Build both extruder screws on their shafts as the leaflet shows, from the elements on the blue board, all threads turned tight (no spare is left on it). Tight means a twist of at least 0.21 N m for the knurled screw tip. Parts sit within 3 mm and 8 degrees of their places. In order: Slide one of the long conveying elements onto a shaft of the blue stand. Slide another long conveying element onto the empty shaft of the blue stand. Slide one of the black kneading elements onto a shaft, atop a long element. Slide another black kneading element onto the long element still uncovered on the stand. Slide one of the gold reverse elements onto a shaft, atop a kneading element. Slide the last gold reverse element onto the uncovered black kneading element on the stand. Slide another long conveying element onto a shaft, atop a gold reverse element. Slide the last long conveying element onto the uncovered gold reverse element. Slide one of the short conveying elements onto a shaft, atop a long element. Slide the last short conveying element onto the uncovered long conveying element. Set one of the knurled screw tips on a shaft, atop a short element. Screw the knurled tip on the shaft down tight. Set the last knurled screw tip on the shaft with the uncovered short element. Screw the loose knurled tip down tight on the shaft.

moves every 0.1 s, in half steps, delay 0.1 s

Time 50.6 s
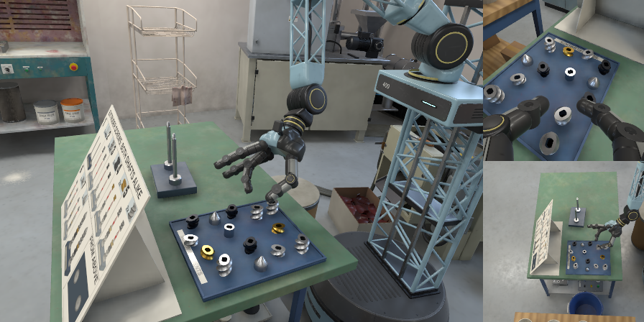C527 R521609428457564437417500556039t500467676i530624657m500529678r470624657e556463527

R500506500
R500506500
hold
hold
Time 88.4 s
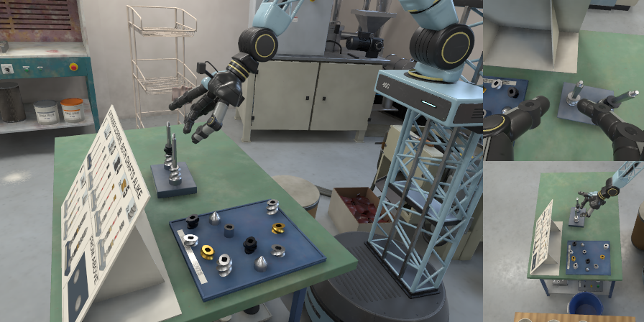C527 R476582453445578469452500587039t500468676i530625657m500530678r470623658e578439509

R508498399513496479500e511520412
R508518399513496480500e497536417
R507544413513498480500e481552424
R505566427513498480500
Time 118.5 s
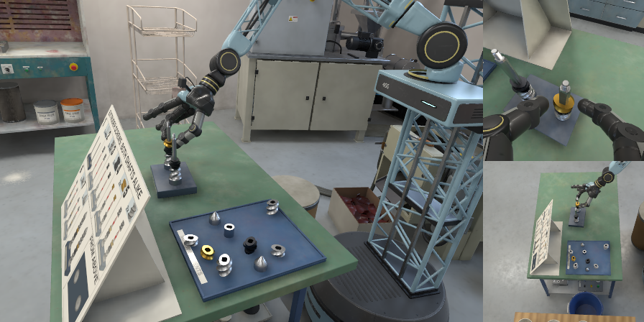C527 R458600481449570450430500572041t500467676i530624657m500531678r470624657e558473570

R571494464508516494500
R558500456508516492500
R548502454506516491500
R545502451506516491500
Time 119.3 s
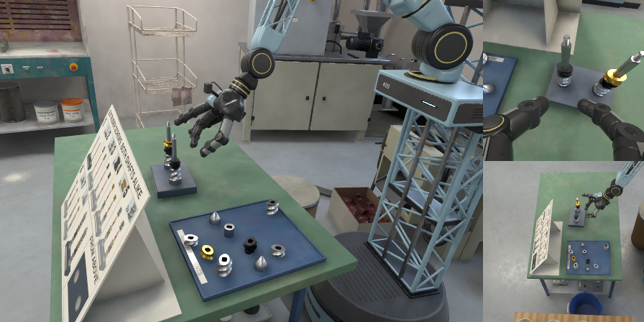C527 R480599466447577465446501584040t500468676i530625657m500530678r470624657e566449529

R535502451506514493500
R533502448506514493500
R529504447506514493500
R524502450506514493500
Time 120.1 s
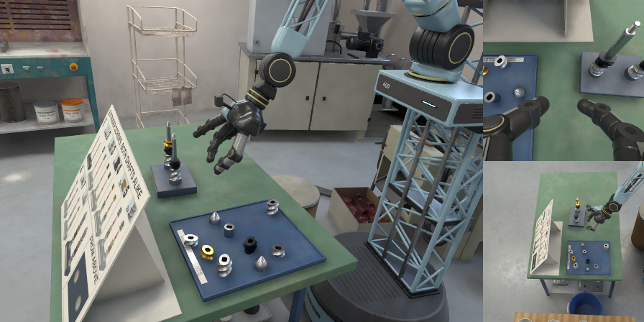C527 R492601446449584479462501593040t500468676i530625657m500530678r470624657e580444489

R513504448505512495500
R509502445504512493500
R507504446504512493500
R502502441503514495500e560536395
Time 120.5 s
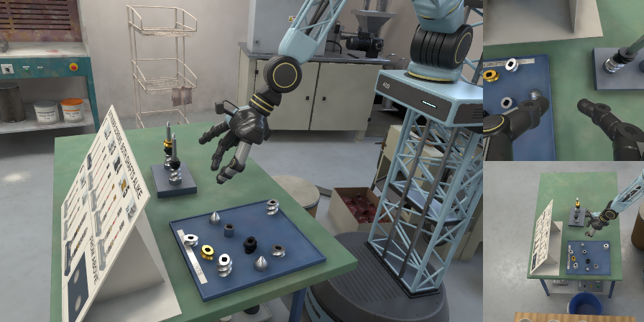C527 R495601435452586484471501596040t500468676i530625657m500530678r470624657e590447470

R501504435503514495500e557542399
R500504430504516493500e551546407
R493504420502520490500e547560406
R486506404503522488500e546580402
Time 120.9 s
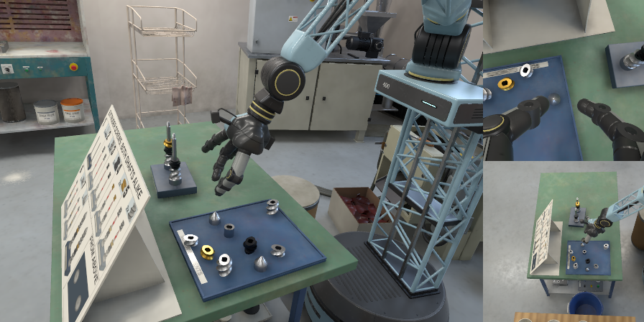C527 R496602422455589490480501598040t500468676i530625657m500530678r470624657e601454451

R485508391503524488500e539592407
R485510390503524488500
R484516406501522488500
R486524422500518490500
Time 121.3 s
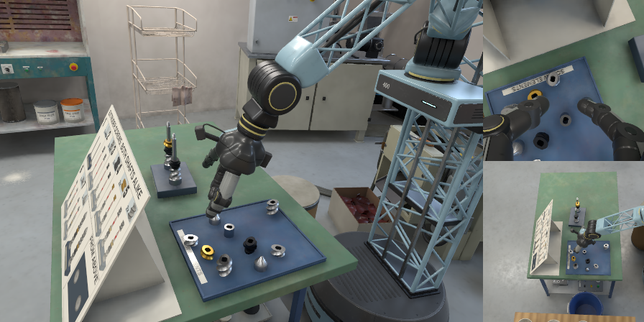C527 R494603402462593499497500600040t500468676i530625657m500530678r470624657e608471433

R490530448499512494500
R496530472
R498522491
R498510500
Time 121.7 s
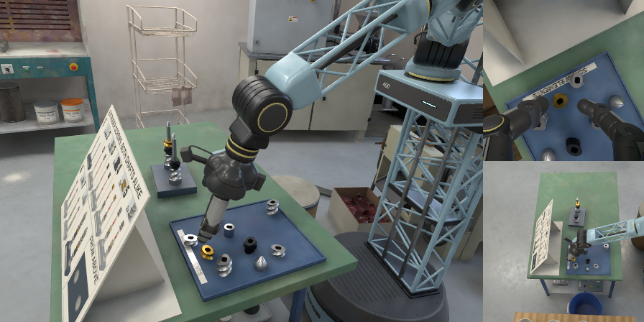C527 R492609390468595503507499600040t500468676i530625657m500530678r470624657e607485427

hold
hold
hold
hold
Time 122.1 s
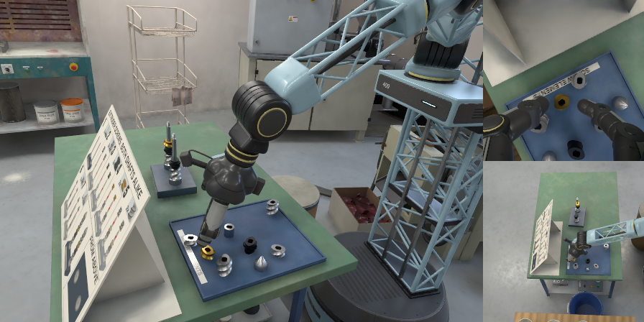C527 R492610390467595502506500600040t500468676i530625657m500530678r470624657e606486427

R504514499
R509528498
R509540496
R505542497
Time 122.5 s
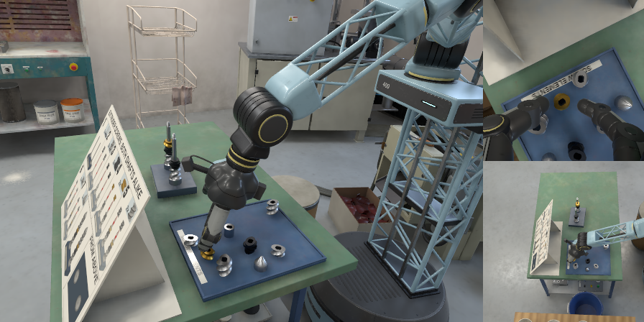C527 R493614389467595502506500600040t500468676i530625657m500530678r470624657e606487426

R502540500
R502534500t500502500m500498500
R502526500t500505500m500495500
R500518500m500495500
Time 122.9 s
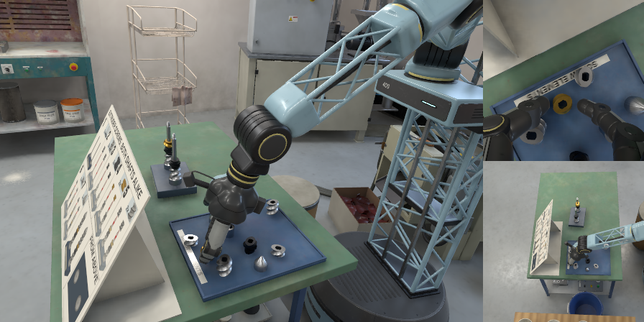C527 R493622389467595502506500600038t500468676i530625657m500529678r470624657e605492425

R500510500t500505500m500495500
Rt500505500m500495500
Rt500502500i500500501m500496499
R500502502t500509497i500496504m500487495r500496504
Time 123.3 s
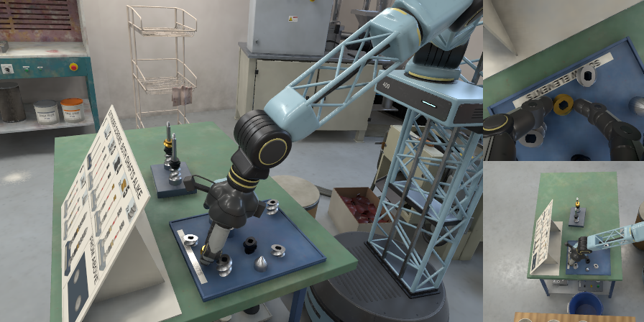C527 R494623389467594502506500600028t500473676i530625657m500524678r470624657e605493425

Rt500515494i500493506m500477490r500493506
Rt500518493i500493506m500475489r500493506
Ri500492506m500476491r500492506
R500492502t500518494i500492506m500474490r500492506
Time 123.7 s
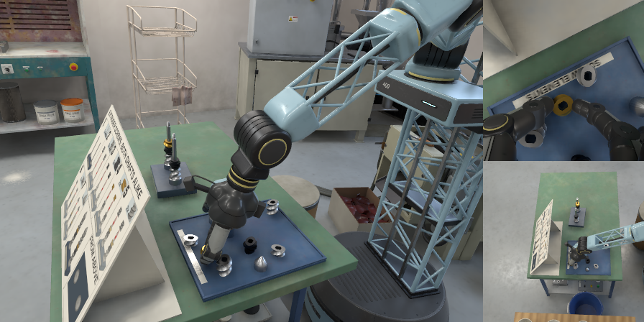C527 R494623389467594502506500600024t500474675i530618662m500522677r470618663e604493425

R500476502i500492506m500473489r500492506
R498456508t500516495i500492505m500476491r500492505
R494438523500502500500t500509497i500492505m500484495r500492505
R487430546500506500500t500507498i500492505m500488496r500492505
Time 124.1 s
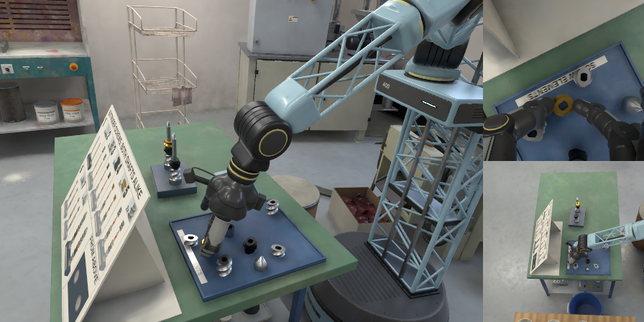C527 R493618390467594502506500600024t500475675i530608669m500522677r470608670e605491426

R480432567500508500500t500508497i500492505m500486495r500492504
R476438581500510498500t500510497i500493504m500483494
R473442586500510498500t500511496i500496502m500482493
R473446588500510500500t500513496m500480492r500496502
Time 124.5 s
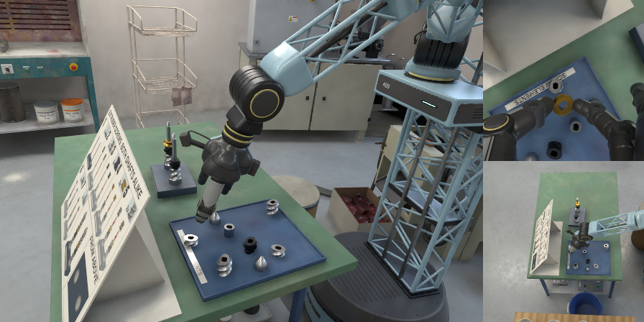C527 R489605403468595503512501599025t500475675i530600675m500523678r470599674e605479431

R473448588502510500500t500514495i500499500m500478491r500496502
R475448588502510500500t500512496i500498500m500481493r500496502
R473448588500510498500t500510497i500498501m500484495r500497501
R473446588500510500500t500505498i500496502m500491497
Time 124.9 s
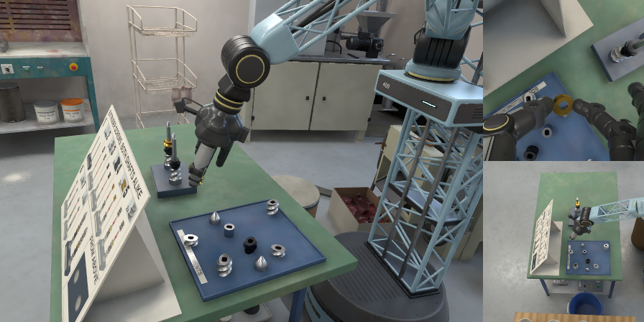C527 R483594421467594506519500598025t500475675i530597675m500522677r470595676e602469438

R472446590500510500500i500497501
R473448586500508500500t500505499
R473452586502508499500
R472460580502508499500
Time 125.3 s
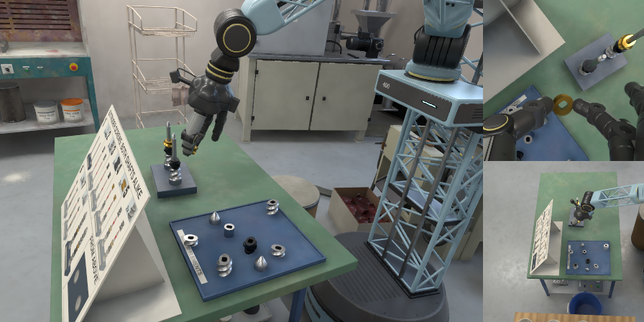C527 R477583439468594507525501597026t500474675i530594677m500523678r470594677e599461446

R473468568500508500500t500507498i500501500m500490497r500501500
R475482552500506500500
R477496534
R484504517
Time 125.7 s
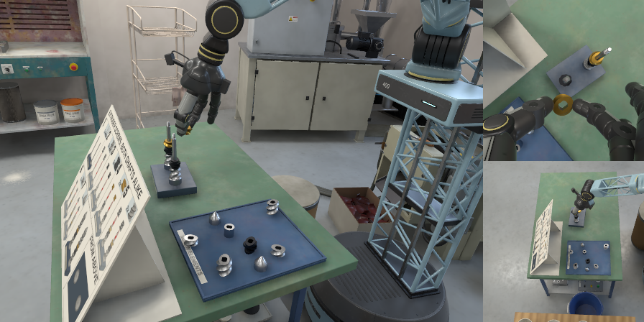C527 R472578452469595509529500596026t500474676i530595676m500523678r470595676e596457452

R492504506
hold
hold
hold
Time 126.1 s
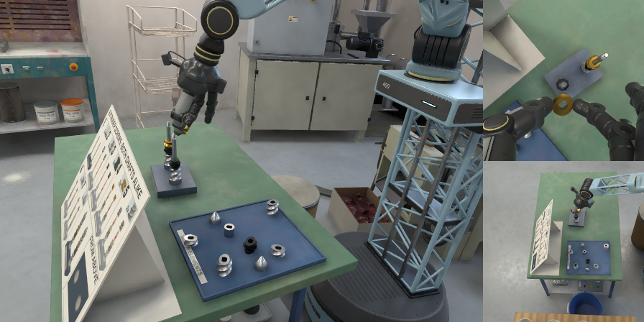C527 R470579454469595510529500596026t500474676i530595676m500523678r470595677e594458453

R487500503
R475500508500502500500
R469500511t500506498m500491497
R473500508
R484504506
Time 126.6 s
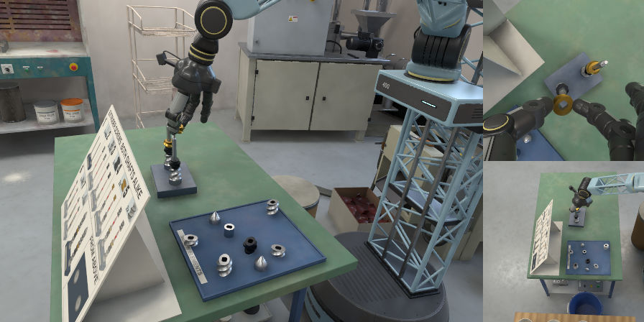C527 R466579455469595510530500595026t500474676i530595676m500523678r470595677e591461454

R491508504
R495512503
R498510501
R500512500
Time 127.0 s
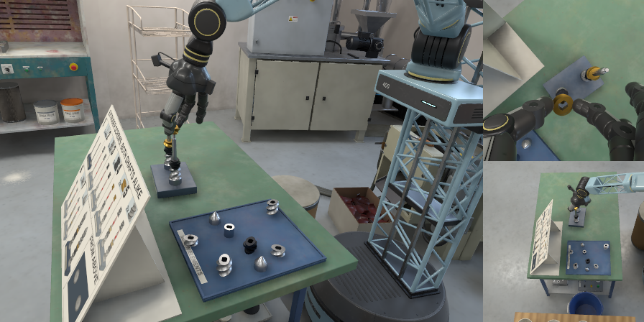C527 R464580455469595510530500595026t500474676i530595676m500523678r470595677e588463454

R500514500
R502516500
R500518502
R500520502
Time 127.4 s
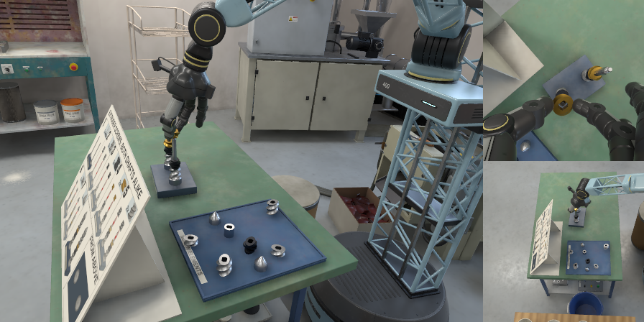C527 R464583455469595510530500595026t500474676i530595676m500523678r470595677e587464454

R500524500
R502536500
R502546500
R501550502t500507498m500490497
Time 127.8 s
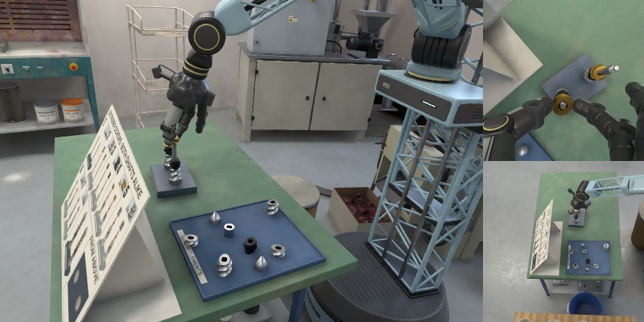C527 R464588455469595510530500595026t500474676i530595676m500523678r470595677e586466453

R501546502t500509497m500487496
R502534500t500511497m500485495
R502524500t500512496m500483494
R502518500t500514495m500482493
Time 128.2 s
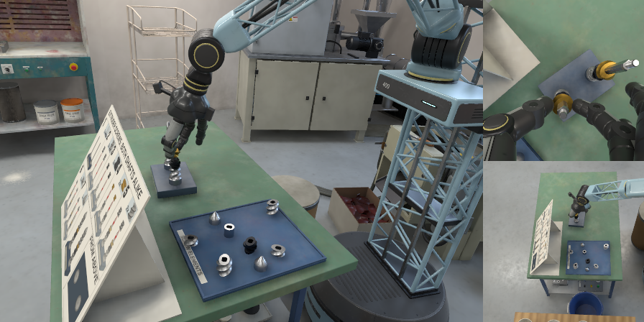C527 R464598455469595510530500595025t500474676i530595676m500522678r470595677e583471452

R502514500t500512496m500484494
Rt500513496m500483494
Rt500510497m500486495
Rt500503499m500495499
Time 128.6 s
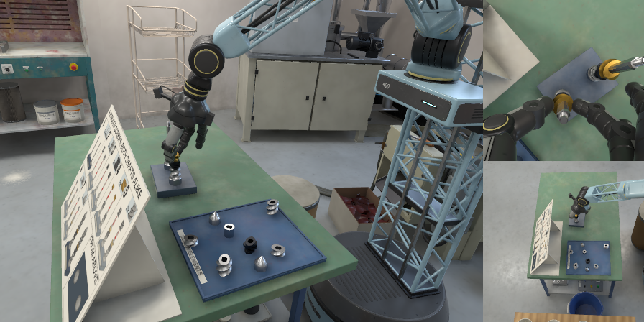C527 R464600455469594510530500595025t500474675i530595676m500522677r470595677e583472452

R502500500t500499500m500501500
hold
Rt500499500m500501500
R500500502m500501500
Rt500497500m500503500
Rt500494500i500510495m500506500r500510495
Rt500493500i500517491m500506500r500517491
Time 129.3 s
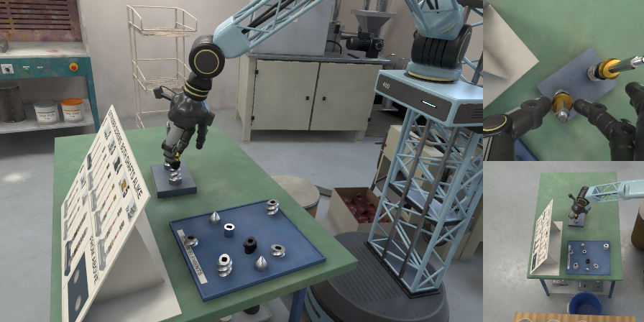C527 R464600456469595510530500595031t500471676i530595676m500525678r470595676e583472452

Rt500496500i500520488r500521487
Rt500499500i500516489r500519487
Ri500513490
Ri500510492r500508493
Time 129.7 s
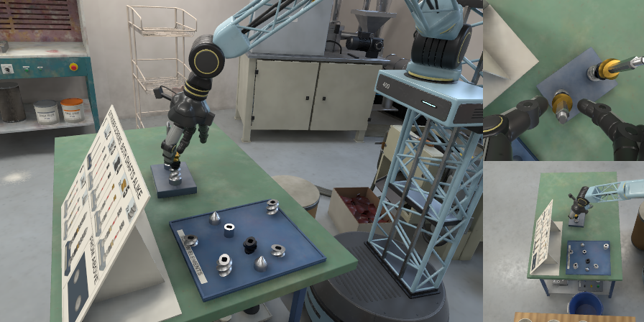C527 R464600456469595510530500595041t500466676i530616664m500530678r470618663e583472452

Rr500504496
Rr500503497
hold
Ri500501499
hold
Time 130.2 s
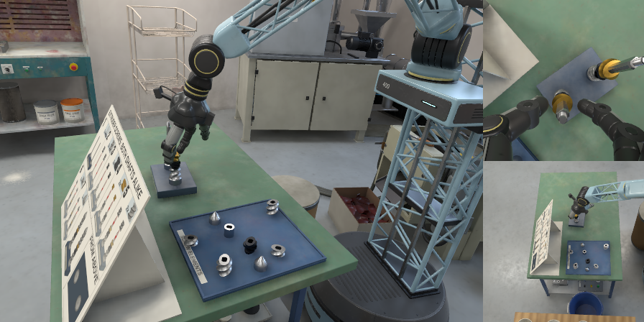C527 R464600456469595510530500595041t500466676i530624657m500531678r470624657e583472452

hold
R516494494t500501500m500499500
R532490485t500504499i500497502m500494499r500498502
R552488465501496504500t500501500i500499500m500499500r500501500
R559492444503494511500i500501499m500501500
R559498420505492514500
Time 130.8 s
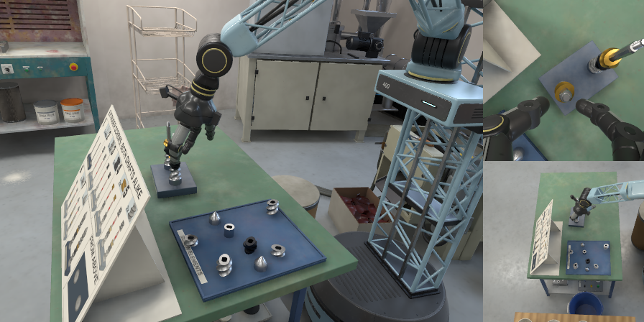C527 R469599453468594509529500596036t500468675i530622659m500527677r470624658e587469450

R554504406506490516500
R547508400506488518500
R545510398506488518500
R543510397504490517500
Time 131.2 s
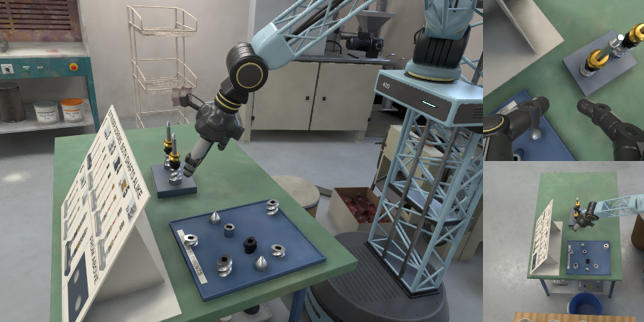C527 R480599435457590510522500597039t500468676i530625656m500530678r470624658e603469438

R541512397504490519500
R541512399504488519500
R541512397504488519500
R539510398502488519500
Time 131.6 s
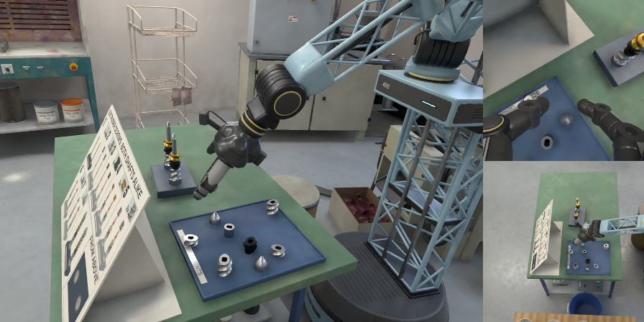C527 R489601414446584508515500599039t500468676i530625656m500530678r470624658e619476425

R541514399502490519500
R540514401502490519500
R540518403502488519500
R532524417502490517500
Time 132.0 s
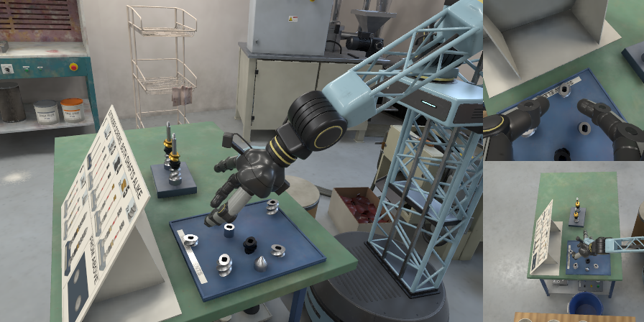C527 R498604393435576505507500600039t500468676i530625656m500530678r470624658e637489414

R524528436501492515500
R516532461
R507528479
R501518496500498502500
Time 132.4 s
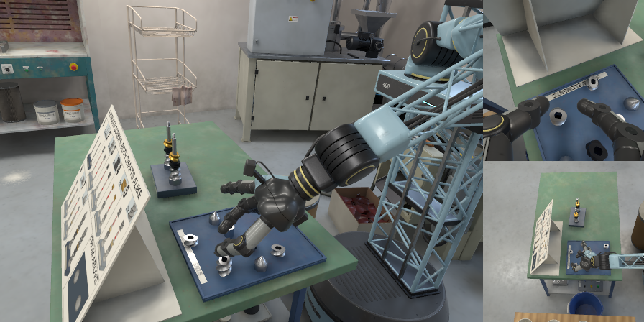C527 R503609379429570501502500600039t500468676i530625656m500530678r470623658e648503409

hold
R502500500
hold
hold
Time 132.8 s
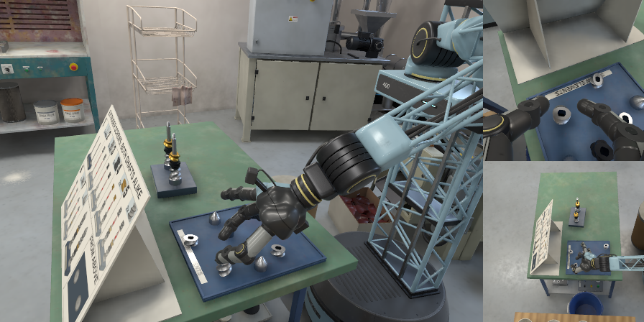C527 R503611378428569501501500600039t500468676i530625656m500530678r470623658e649505408

R502510500
R504522499
R504534499
R502534499
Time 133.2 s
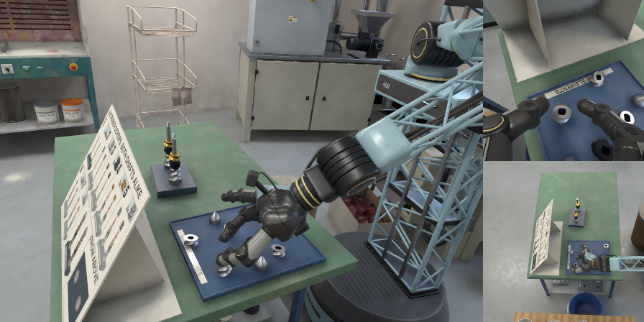C527 R504613378428569501501500600039t500468676i530625656m500530678r470623658e649507408

R502530500498500500500
R500524500t500501500m500499500
R500520500t500505500m500496500
R500514500
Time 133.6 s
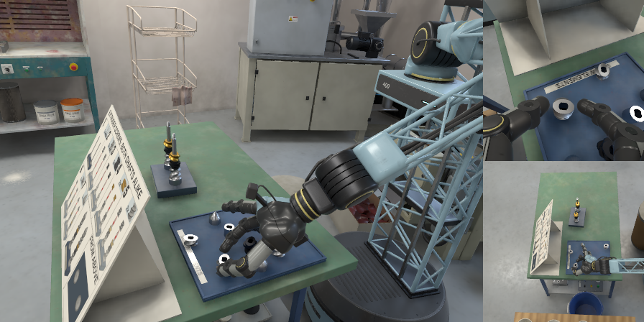C527 R504620378428570500501501600039t500468676i530625656m500530678r470623658e648511407

R500508500m500496500
R500502502t500504500m500496500
Rt500504500m500496500
Rt500500501m500499500
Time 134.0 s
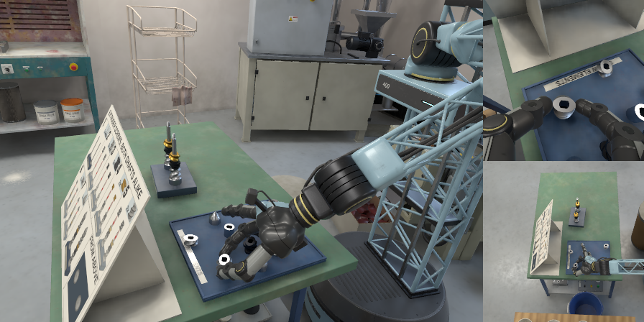C527 R504622378428570500501501600030t500473676i530625656m500526678r470623658e648513407

Rt500507498i500496503m500489496r500499501
Rt500514494i500493506m500477491r500496504
Rt500519492i500493506m500472488r500492507
R500490500t500517493i500492506m500475490r500491507
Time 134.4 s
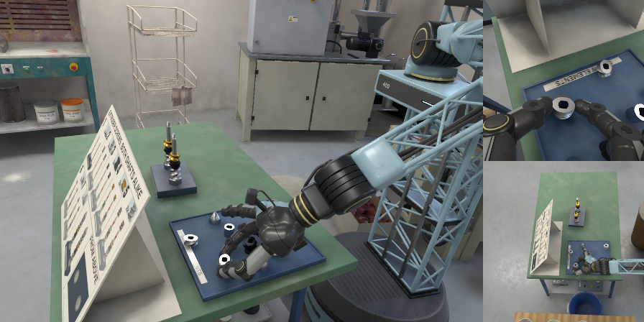C527 R504622378428570500501501600025t500475676i530622659m500523677r470622659e648512407

R500474500t500517494i500492506m500473490r500492506
R498452508500498500500t500517494i500492506m500473489r500492506
R495432519i500492505r500492505
R489420536500494500500i500492505r500493504
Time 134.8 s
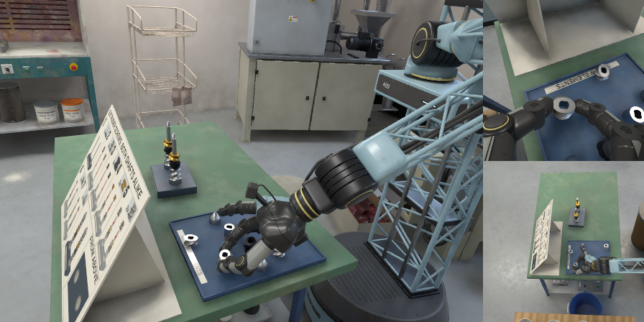C527 R504617378428569500500501600024t500476675i530612666m500523677r470612667e648508408

R485416552500492500500i500492505m500474490r500497502
R480416565500490498500t500516494i500492505m500475490r500495503
R479420569500488498500i500492504r500494503
R476426574500488498500i500494503r500497502
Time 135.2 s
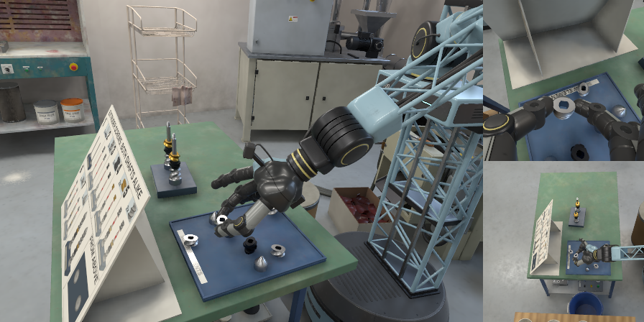C527 R501601387428569496495501600024t500475675i530603672m500523677r470606671e643487414

R476434581500488500500i500495502r500497501
R473442588500490500500i500496502r500497501
R471452594500490498500i500497501r500499500
R471460594500490498500r500497501
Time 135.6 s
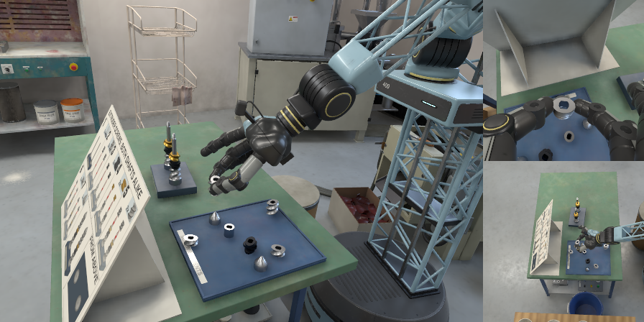C527 R496587403428569490487500599024t500475675i530596676m500523677r470600674e630463429

R471468594499488498500r500496502e424424601
R471476594498488500500e427436600
R470482600498488500500e427446600
R466484607500490498500e431454597
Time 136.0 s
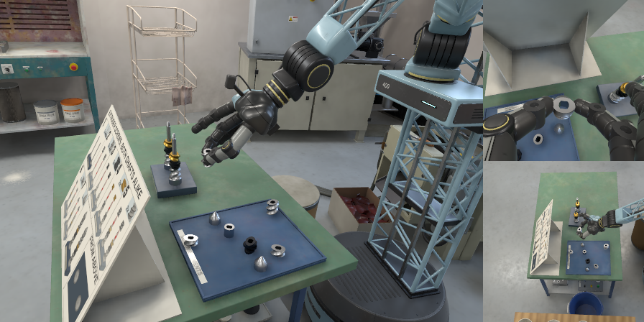C527 R490581421429569485479500598024t500475675i530594676m500523677r470596676e616448448

R468488605500488498500e440464588
R467488601500488500500e445472583
R469490604498488500500e453480575
R469490604499490498500e455484574
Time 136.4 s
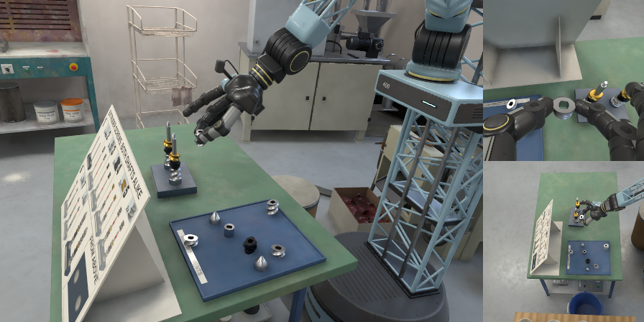C527 R483578442431569479471500596024t500475675i530594676m500523677r470595676e603440465

R469490602499490498500e454482581
R468490599500488500500e451482591
R467492601500488500500e452486595
R469494595500490498500e455490592
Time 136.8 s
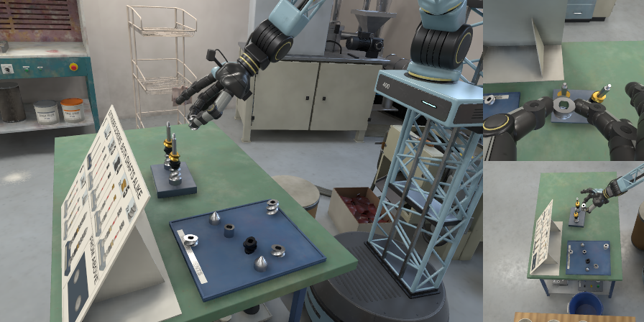C527 R476576463433569474464500593024t500475675i530594676m500523677r470595676e594437480

R470496581499490498500e460496579
R470502563498492500500e465506559
R475510537
R481514518500498500500
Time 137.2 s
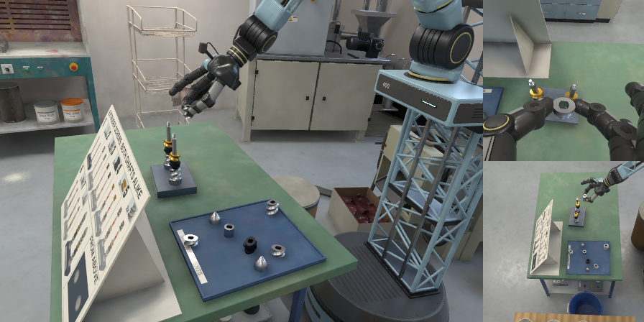C527 R470575479435569469458501591024t500475675i530594676m500523677r470595676e586436495

R489508503
hold
hold
hold
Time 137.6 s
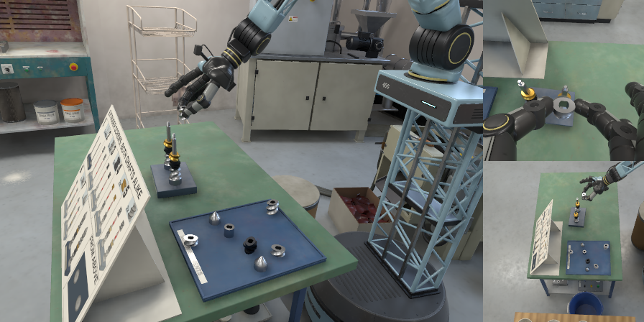C527 R467577482435569469457501590024t500475675i530594676m500523677r470595676e583438497

R487498495
R470496489
R459496484
R459498484500502500500
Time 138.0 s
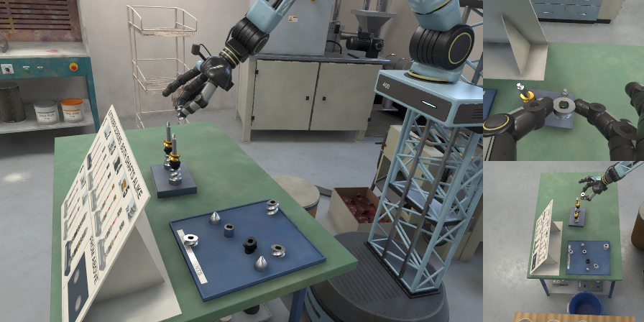C527 R464577480435569469457501590024t500475675i530594676m500523677r470595676e582439498

R468498488
R478500490
R486504497
R492510500
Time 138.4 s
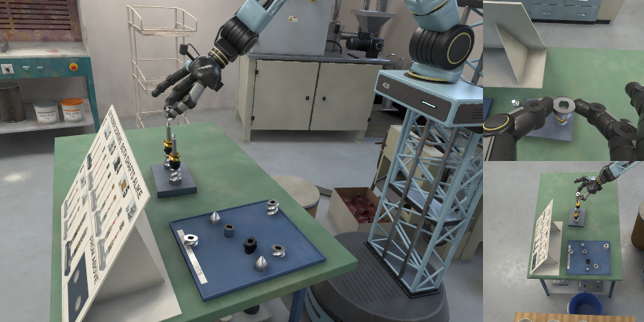C527 R457577478435570469458501591024t500475675i530594676m500523677r470595676e578442499

R498512500
R500512500e496510485
R500512500
R500514500
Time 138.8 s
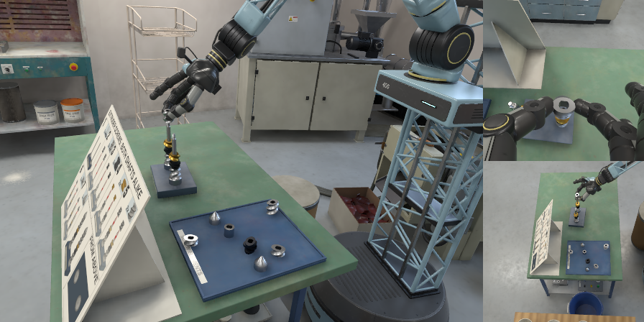C527 R456579477435570469458501591024t500475675i530594676m500523677r470595676e577444498

R500518498
R502520500
R502524500
R502528500
